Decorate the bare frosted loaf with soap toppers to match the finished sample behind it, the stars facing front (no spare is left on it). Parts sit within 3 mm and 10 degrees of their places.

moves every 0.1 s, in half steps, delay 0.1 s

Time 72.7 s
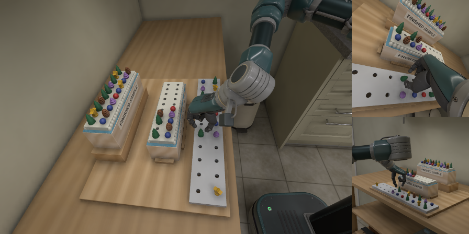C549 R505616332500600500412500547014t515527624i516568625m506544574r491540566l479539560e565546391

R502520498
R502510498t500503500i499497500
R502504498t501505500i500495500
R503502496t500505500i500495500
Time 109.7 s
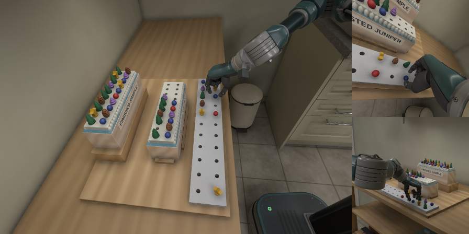C549 R524620376495600502412495547014t515526624i515568626m507543574r490540566l479539559e616556410

R502504498
hold
Rt500503500i500496500
Rt500504500i500494500
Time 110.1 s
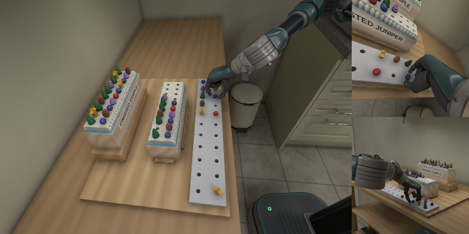C549 R524621376495600502412495547014t515527624i515567626m507543574r490540566l479539559e616556410

Rt500504500i500493500
Rt500505500i501493500
Rt500504500i501493500
Rt500504500i501493500
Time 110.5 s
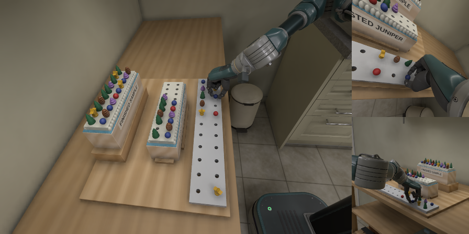C549 R524621376495600502412495547006t515530625i516560626m507543574r490540566l479539559e616556410

Rt500503499i500495498
Rt501506498i501493497m500500497r500500497l501501498
R502500498
R502496498i501495498m500500497r500500497l501500497
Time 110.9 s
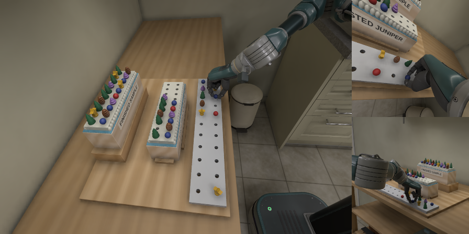C549 R524621376495600502412495547005t515530624i516558626m507543572r490540564l479539558e616556410

R502490498m500500497r500500497l500500498
hold
Rm500500497r500500497l500501498
hold
